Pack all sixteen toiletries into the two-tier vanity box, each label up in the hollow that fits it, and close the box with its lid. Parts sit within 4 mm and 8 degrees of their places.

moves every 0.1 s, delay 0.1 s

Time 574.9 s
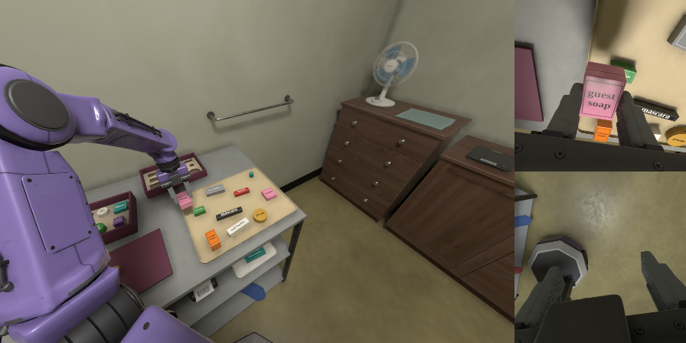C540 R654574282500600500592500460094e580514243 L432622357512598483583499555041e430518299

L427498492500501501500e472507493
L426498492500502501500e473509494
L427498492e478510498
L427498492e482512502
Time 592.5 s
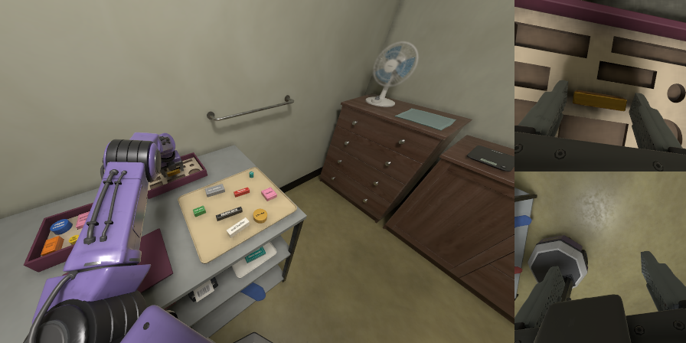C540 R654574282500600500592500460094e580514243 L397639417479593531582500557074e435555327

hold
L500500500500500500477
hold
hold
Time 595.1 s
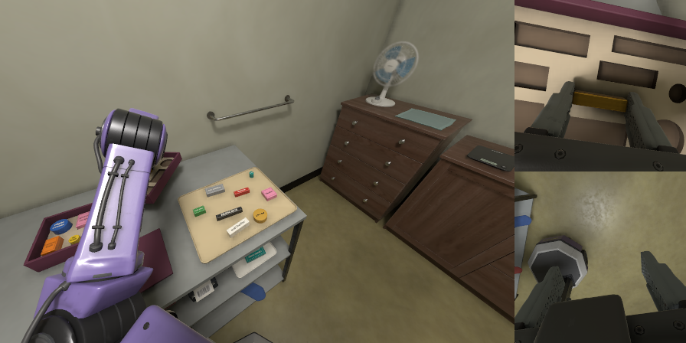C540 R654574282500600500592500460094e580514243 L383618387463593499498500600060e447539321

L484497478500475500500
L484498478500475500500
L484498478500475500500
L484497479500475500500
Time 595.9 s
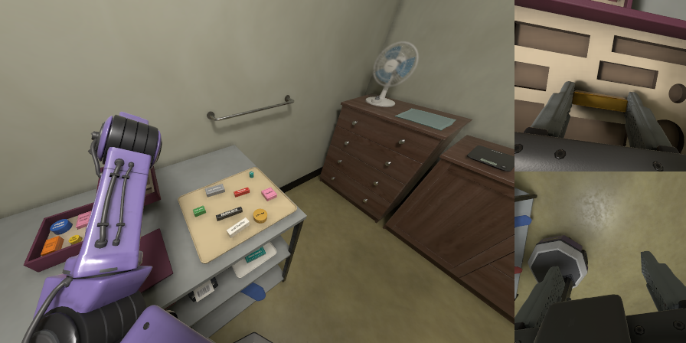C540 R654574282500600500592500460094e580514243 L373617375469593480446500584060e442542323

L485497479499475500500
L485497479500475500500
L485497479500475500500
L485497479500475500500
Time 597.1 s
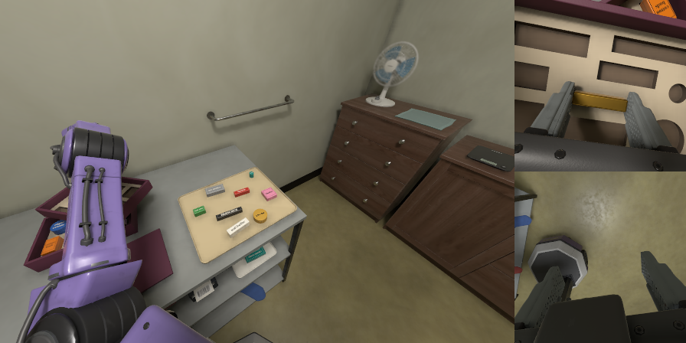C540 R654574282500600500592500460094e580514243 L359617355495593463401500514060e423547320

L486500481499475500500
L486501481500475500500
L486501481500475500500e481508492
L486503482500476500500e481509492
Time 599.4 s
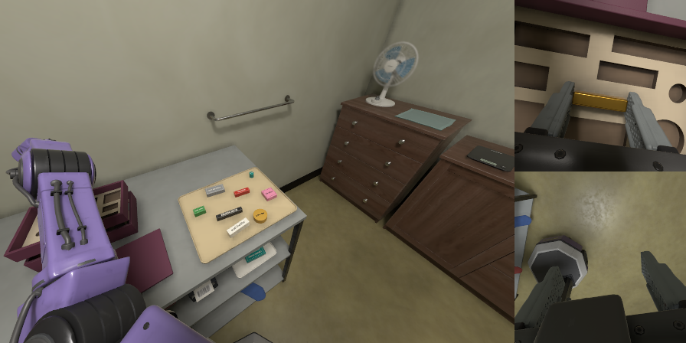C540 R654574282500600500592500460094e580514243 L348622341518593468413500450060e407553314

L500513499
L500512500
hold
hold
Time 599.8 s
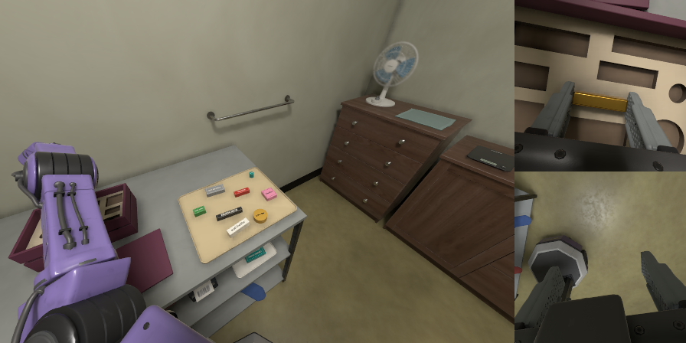C540 R654574282500600500592500460094e580514243 L348627341518593467413500451060e407555315

L501499499
hold
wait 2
L501500500
L501502500500500500510
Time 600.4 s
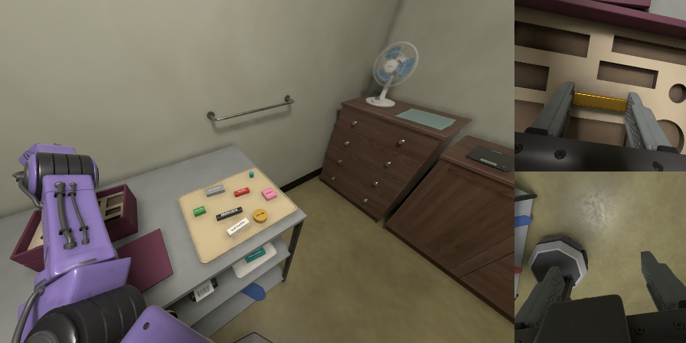C540 R654574282500600500592500460094e580514243 L348627341518593467413500451060e407555315

hold
hold
hold
L499499499
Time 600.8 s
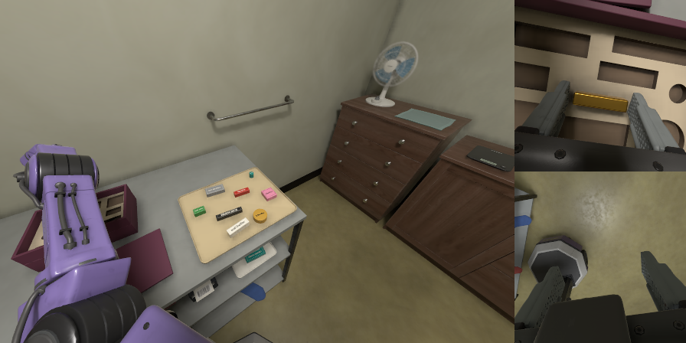C540 R654575282500600500592500460094e580514243 L348628341518593467413500451070e406556315

L500490499
L502479500
L511468502502500501500
L523464505503500501490
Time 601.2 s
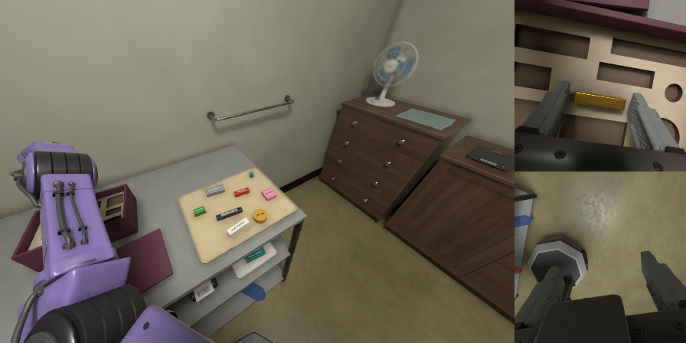C540 R654574282500600500592500460094e580514243 L349624341518593467413500451070e407554315

L540470508504500502500
L555481510505500503500e558459509
L564492511506500504500e566463509
L568498512506500504500e568469506
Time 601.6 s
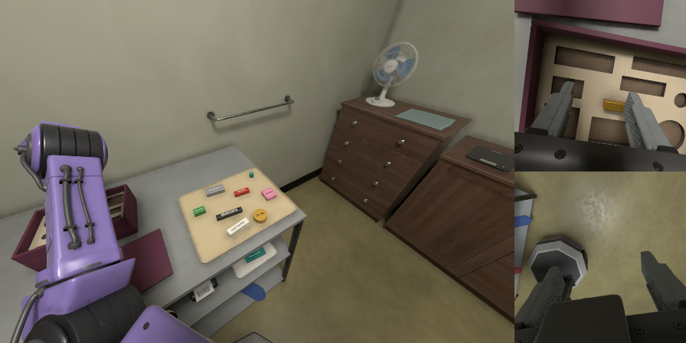C540 R654574282500600500592500460094e580514243 L361615344516595472413500451060e418542316

L569501513506500503500e564474501
L569503513506500503500e562479496
L570504513506500503500e560482493
L570504513506500503500e558485489
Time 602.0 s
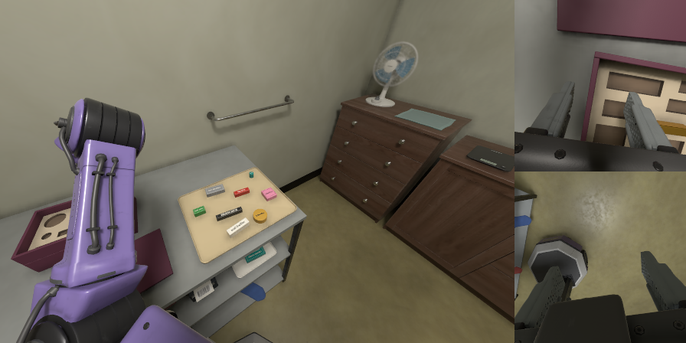C540 R654574282500600500592500460094e580514243 L383616348511597479413500451060e440532317

L570503513506500503500e556488486
L569503513506500503500e554491484
L569503513506500503500e552493482
L569504513506500502500e550495480
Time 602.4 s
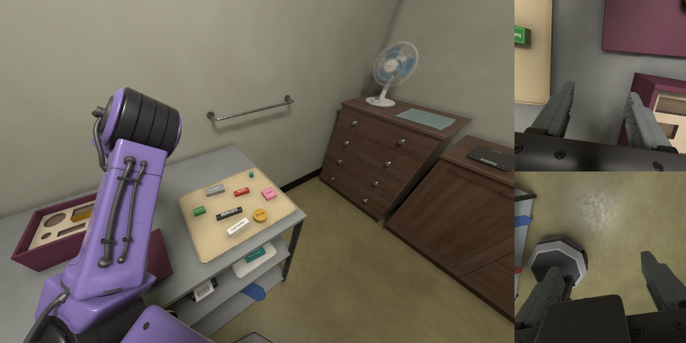C540 R654574282500600500592500460094e580514243 L406617352507599486413499451060e459528313

L569504513506500502500e548498478
L568506513506500503500e544500476
L567510513506500503500e534497476
L563517512506500503500e521493478
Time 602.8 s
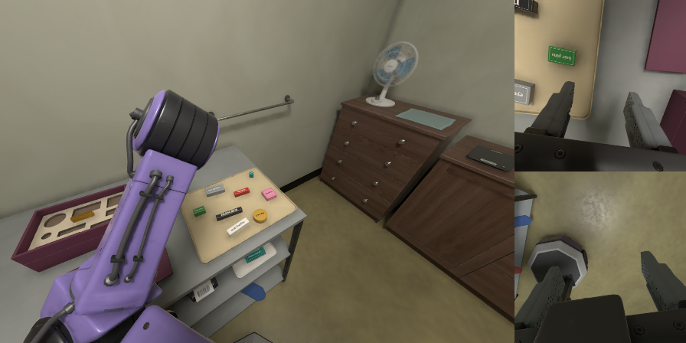C540 R654574282500600500592500460094e580514243 L428618357504600492413500451060e475527306

L547528509506500502500e505492488
L529538506505500502500e493495500
L513538503504500501500e486498508
L505532502e488501510
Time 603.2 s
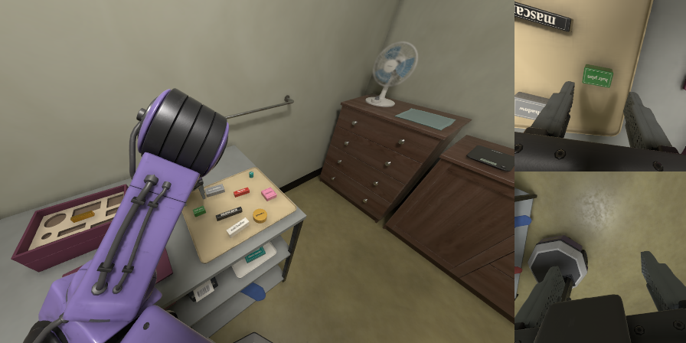C540 R654574282500600500592500460094e580514243 L443628360500600498413500451060e480525301

L502519501e492502507
L501509500
hold
hold
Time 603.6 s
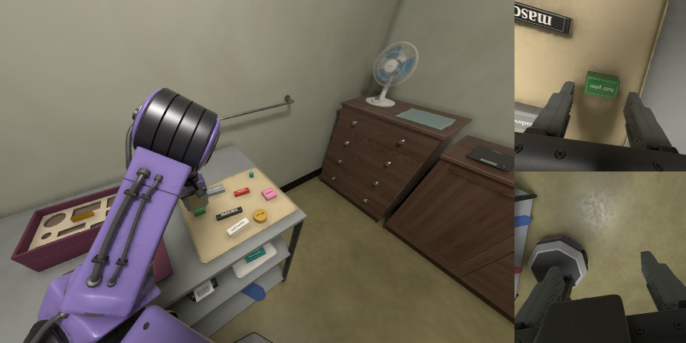C540 R654574282500600500592500460094e580514243 L444634360500600500413500451060e477526304

hold
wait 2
L499508500500502501500
L498516499500503501500
L498522499500503500500
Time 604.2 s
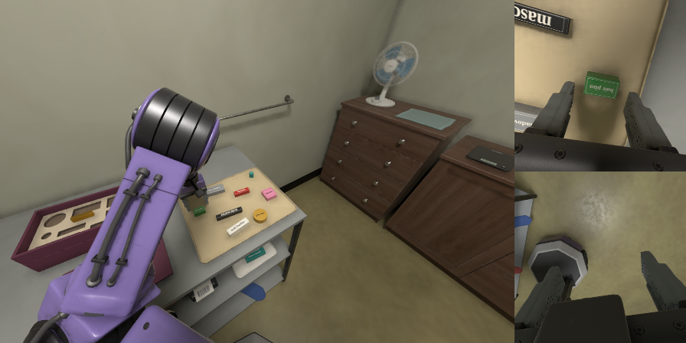C540 R654574282500600500592500460094e580514243 L444634360500600500413500451060e477526304

L499522499
L500517500
L500511500
L500506500
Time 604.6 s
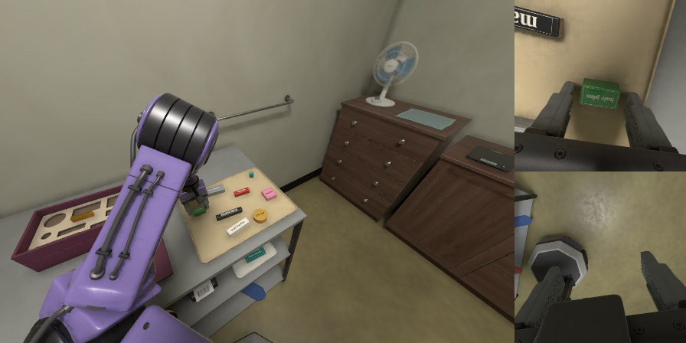C540 R654574282500600500592500460094e580514243 L444641359500600500411500454060e475529307

hold
hold
L500500500500500500480
hold
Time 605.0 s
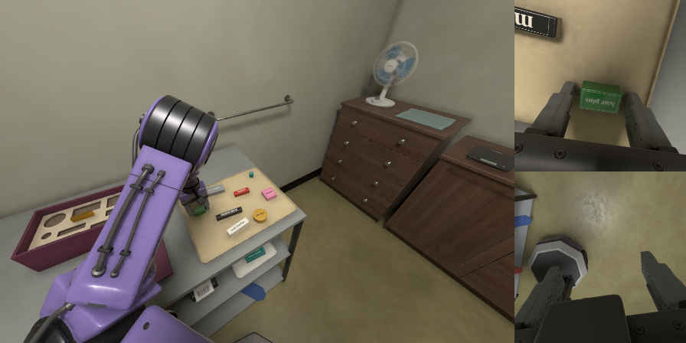C540 R654574282500600500592500460094e580514243 L443643360500600500411500454060e475529308

hold
hold
L500498500
L500489500
L500477500
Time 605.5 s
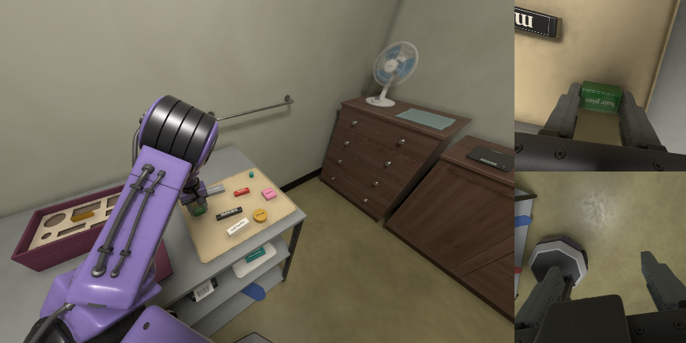C540 R654574282500600500592500460094e580514243 L443643360500600500411500454045e475529308

L500460500
L498448499e506480474
L490441498e502479473
L478443497
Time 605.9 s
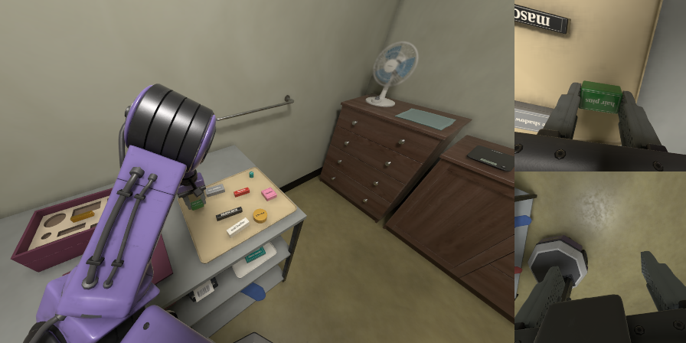C540 R654574282500600500592500460094e580514243 L443630360500600500411500454045e476525303

L460456495500499500500
L444471493
L433484491
L429491490e464496512
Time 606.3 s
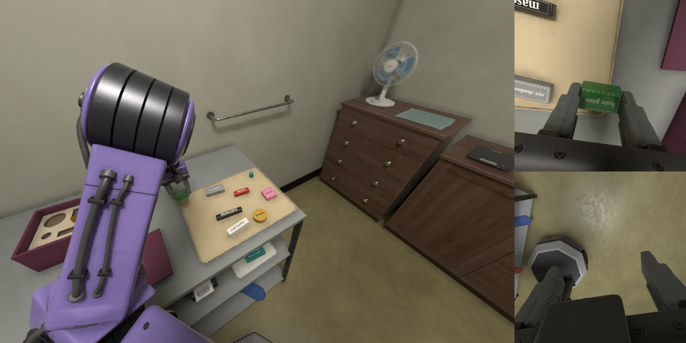C540 R654574282500600500592500460094e580514243 L430616358501600500412501453045e471519298

L428494490500499501500
L427494490
L427495490
L427495490500499501500
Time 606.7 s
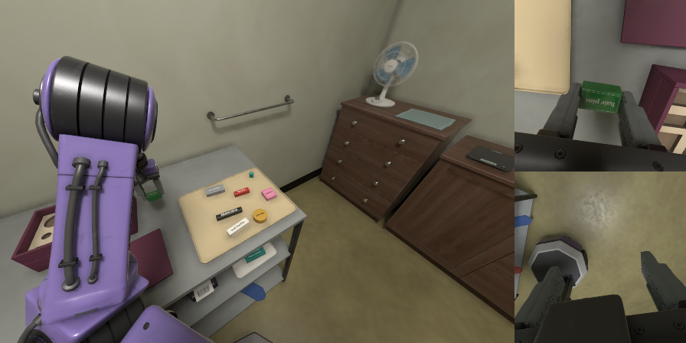C540 R654575282500600500592500460094e580514243 L404613355501600500412501452045e455518302

L427497490e455508511
L428498491e455511511
L433502491500499501500
L440507492
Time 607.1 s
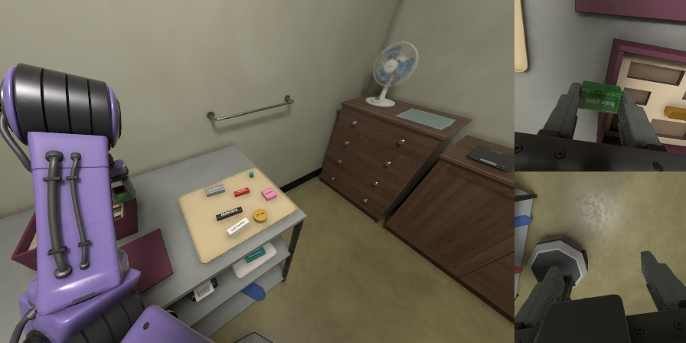C540 R654574282500600500592500460094e580514243 L384612352501600500412500452045e444519305

L455512494
L470515496
L485512499
L494507500
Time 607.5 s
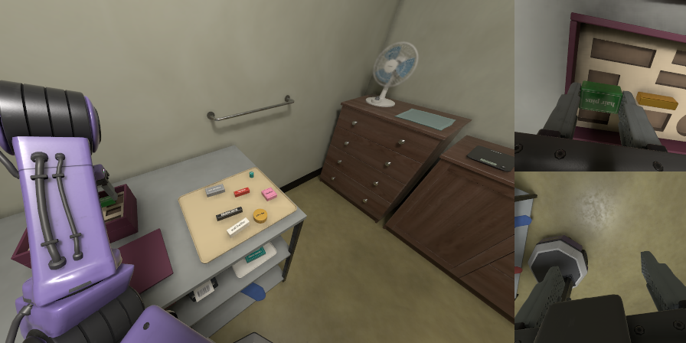C540 R654574282500600500592500460094e581514243 L370616350500600500413500451045e432524307

hold
L500500500
hold
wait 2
L501509500
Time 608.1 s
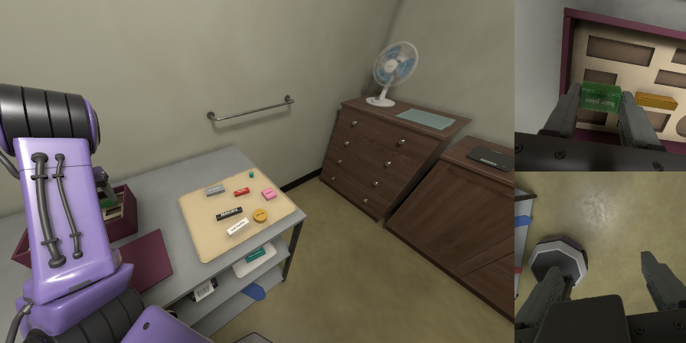C540 R654574282500600500592500460094e580514243 L368617350500600500413500451045e431525308

L501518499
L501524499
L501524499
L501519500
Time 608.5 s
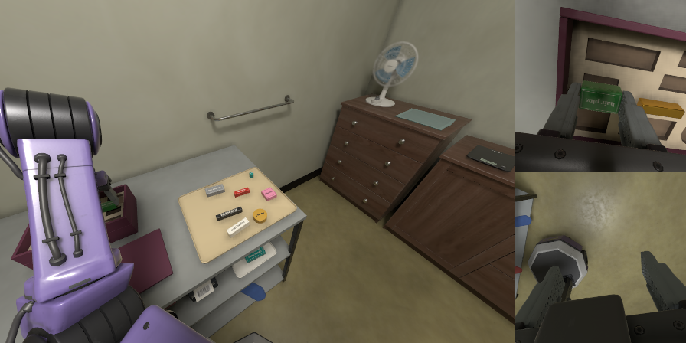C540 R654574282500600500592500460094e580514243 L369623350500600500413500451045e430526309

L501514500
L500508499
hold
hold
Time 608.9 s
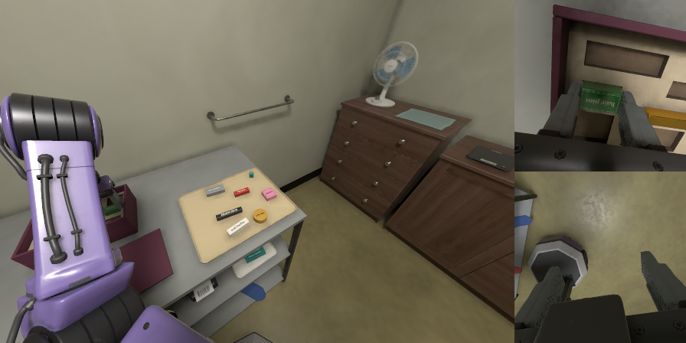C540 R654574282500600500592500460094e580514243 L369627350500600500413500451045e428528310

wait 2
L500502500
L500505500500500500511
L500506500
hold
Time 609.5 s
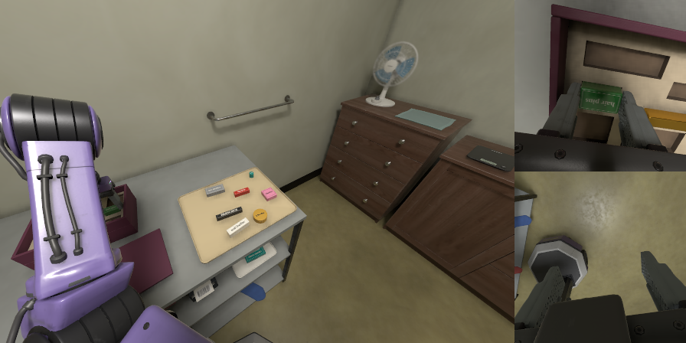C540 R654574282500600500592500460094e580514243 L369628350500600500413500451057e428528310

hold
L500498500
L500489500
L501478500
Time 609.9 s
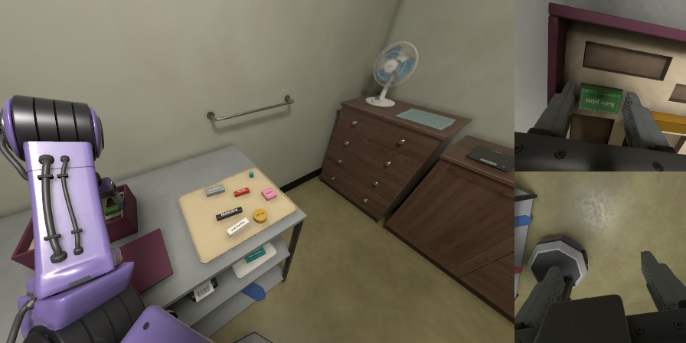C540 R654574282500600500592500460094e580514243 L369629350500600500413500451056e428529311

L503463501e512487492
L509455503499500499500e517485491
L525460511498501499500
L542472519497501498538
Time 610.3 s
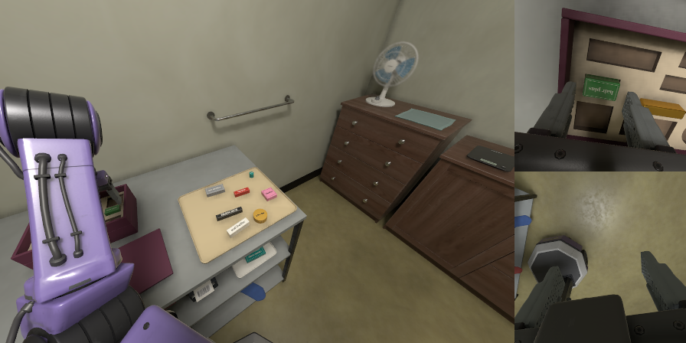C540 R654574282500600500592500460094e580514243 L370619350500600500413500451056e431525308

L556487525496502498500
L562497528496502498500
L564502529496502498500
L564505529497502498500
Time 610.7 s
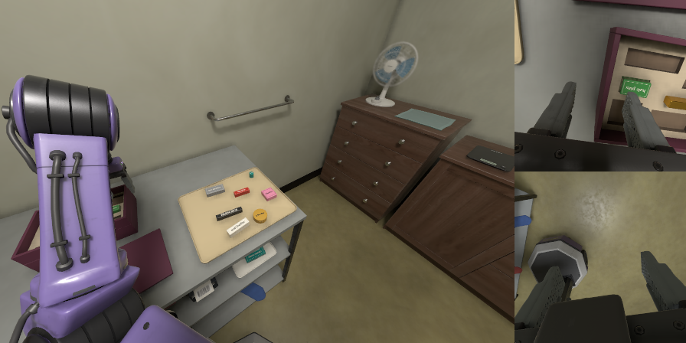C540 R654574282500600500592500460094e580514243 L385613357501600497412500453056e441522308

L564506529497502497500e529508508
L564506529497502497500
L564506529496502497500
L564506529496502498500
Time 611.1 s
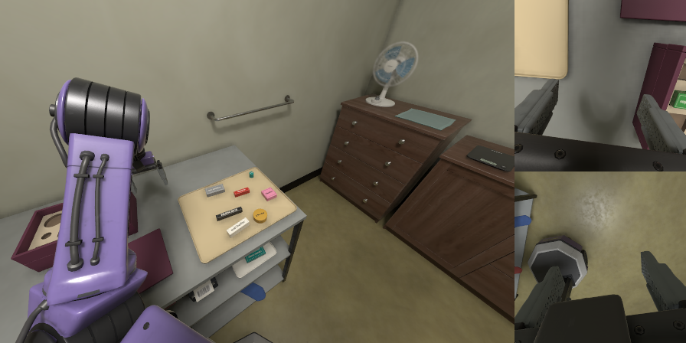C540 R654574282500600500592500460094e580514243 L408614368504600492411500455094e453525311

L564506529496502498500
L564506529497501498500
L564507529497501498500
L563508529497502498500e518521513
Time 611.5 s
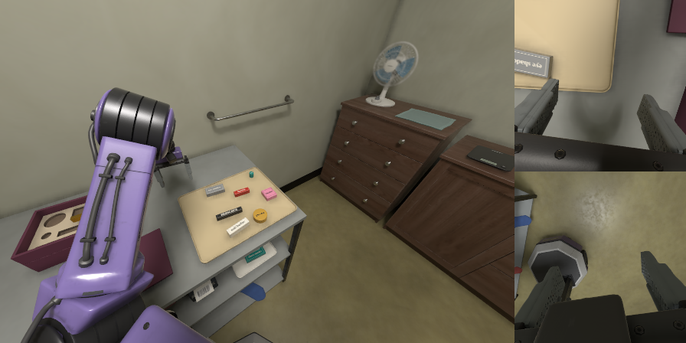C540 R654574282500600500592500460094e580514243 L429616377505599488410499456094e459530314

L562512528497502498500e516525516
L559518527497502497500e514529517
L546529520497502498500
L530537513497501498500
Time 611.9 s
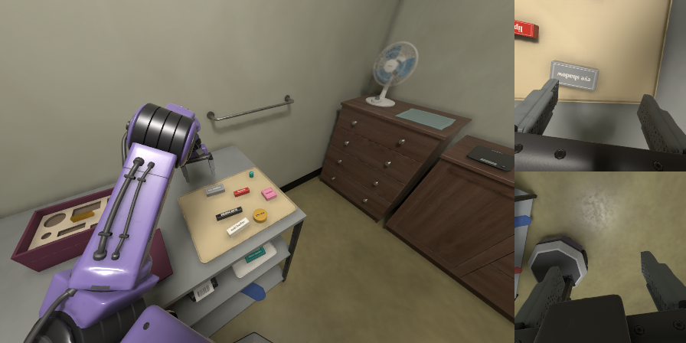C540 R654574282500600500592500460094e580514243 L447620385507599484409499458094e463536318

L514538506498501498500
L505531502
L501519501
L500509500
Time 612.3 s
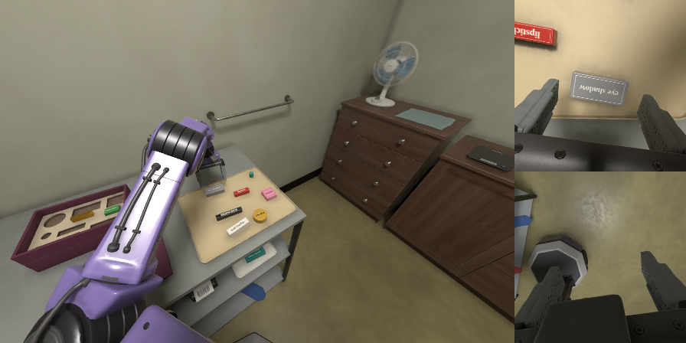C540 R654574282500600500592500460094e580514243 L454632388508598481409500459094e465546323

hold
hold
hold
hold
hold
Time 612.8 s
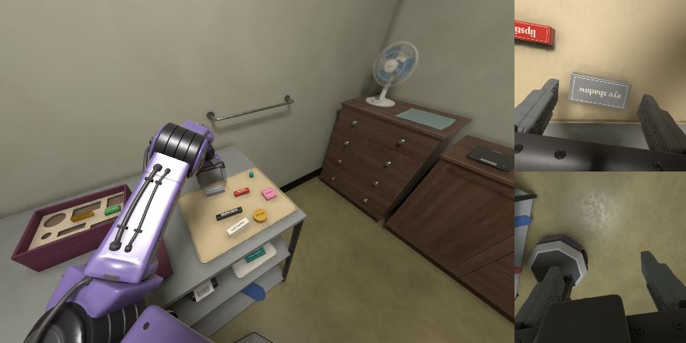C540 R654574282500600500592500460094e580514243 L454633389509598481409500459094e464546323

L500508499500501500500
L500516499
L500523498
L499522500500501500500
L499517500
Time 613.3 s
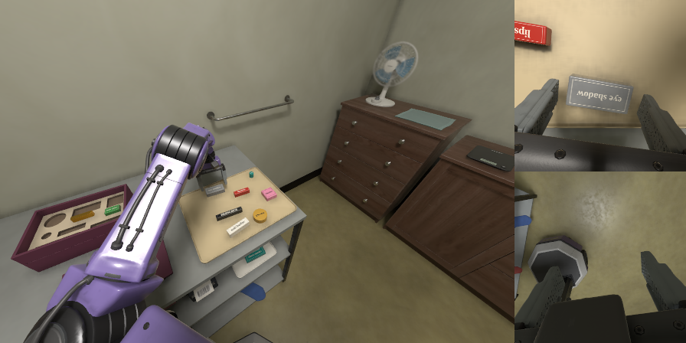C540 R654574282500600500592500460094e580514243 L454637388509598481408500460094e464548324

L499511500
hold
hold
hold
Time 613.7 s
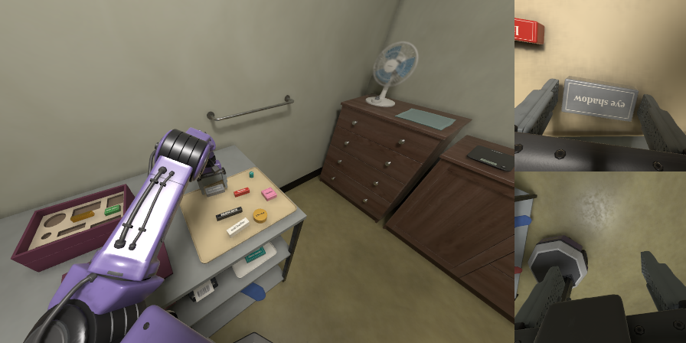C540 R654574282500600500592500460094e580514243 L454642388508598481408500461094e464550325

L500500500500500500484
hold
hold
hold
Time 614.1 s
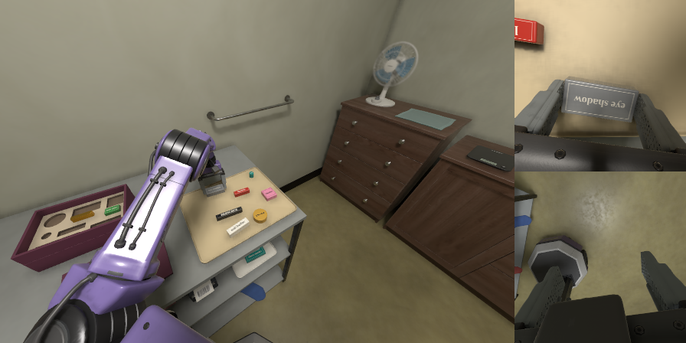C540 R654574282500600500592500460094e580514243 L454642388508598481408500461083e464550325

L500498500
L500490500
L500478500
L500462500
L499449499500499500500e500476489
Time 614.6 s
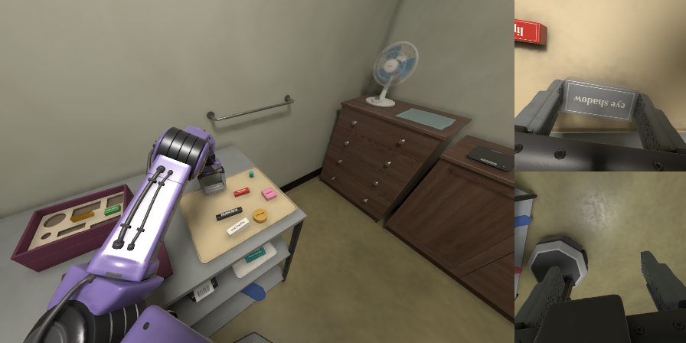C540 R654574282500600500592500460094e580514243 L454637388508598481408500461083e464547324

L492443497
L482444493
L465456488499498500500
L450470483
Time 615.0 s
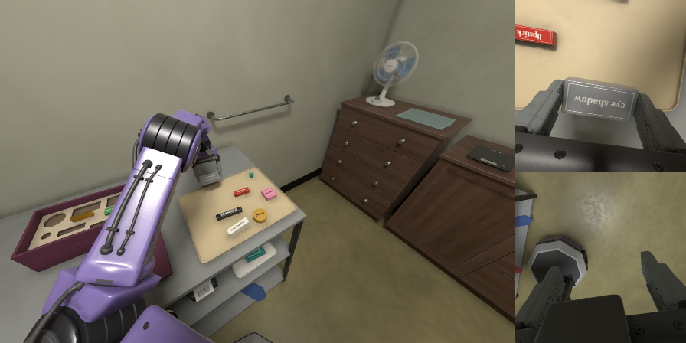C540 R654574282500600500592500460094e580514243 L451621387508598482408500460083e463540321

L439483480499498500500
L434491478e477486494
L433495478500498501500
L434496477
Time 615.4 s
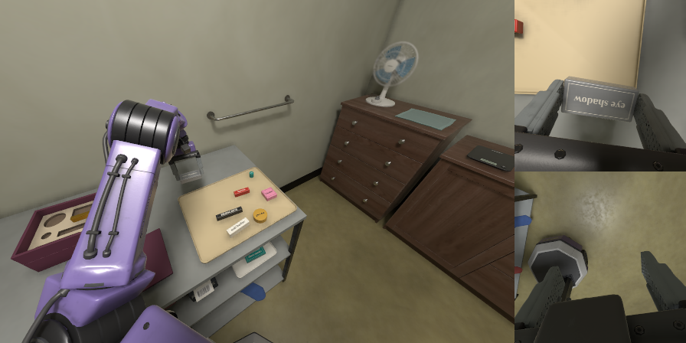C540 R654574282500600500592500460094e580514243 L429614380509598481409500458083e454533317

L434497477500498501500
L433496477
L433497477500498500500
L433497478
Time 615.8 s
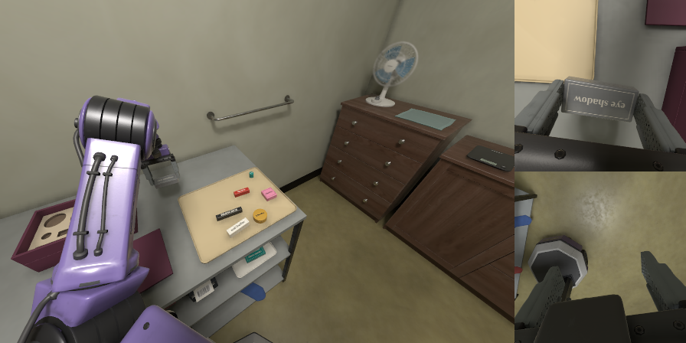C540 R654574282500600500592500460094e580514243 L410614374509598482410500456083e447531316

L433497478500498500500e466505499
L433497478
L433496478500498501500
L433497477
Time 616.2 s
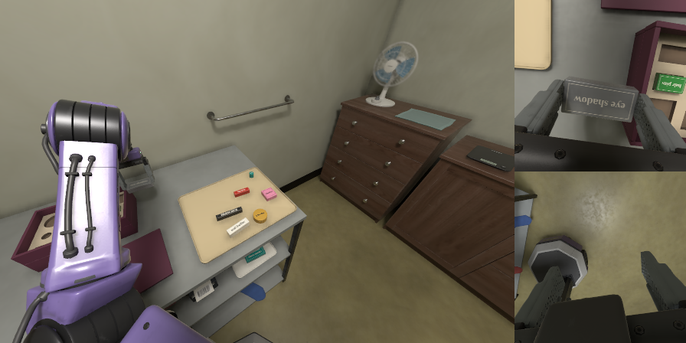C540 R654574282500600500592500460094e580514243 L389613367510598482411501455083e435532316

L433497477500498501500
L433497477
L433498478500498500500
L434500478
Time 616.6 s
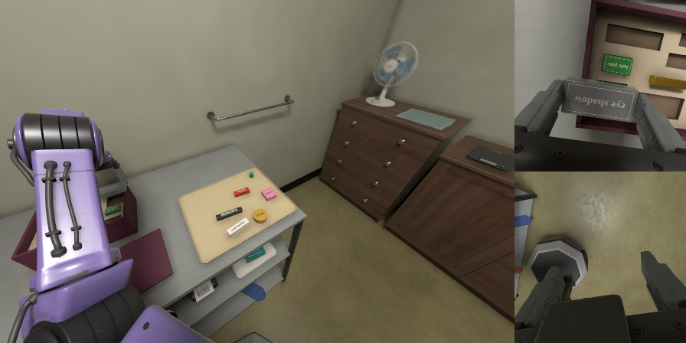C540 R654574282500600500592500460094e580514243 L367612360510598482412500453083e422536314

L439504479
L446508481500499501500
L460513486
L474515491500499501500
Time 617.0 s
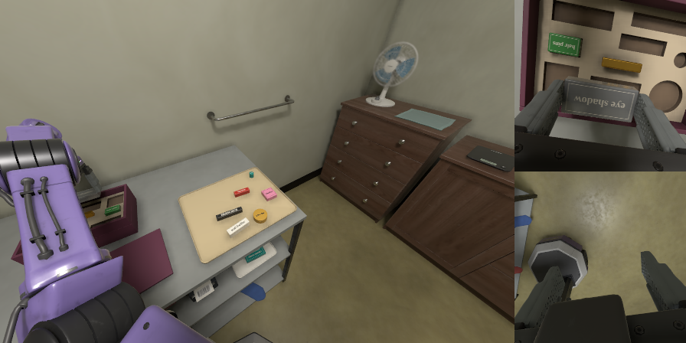C540 R654574282500600500592500460094e580514243 L347613353511598482413501451083e407545311

L487512496
hold
hold
hold
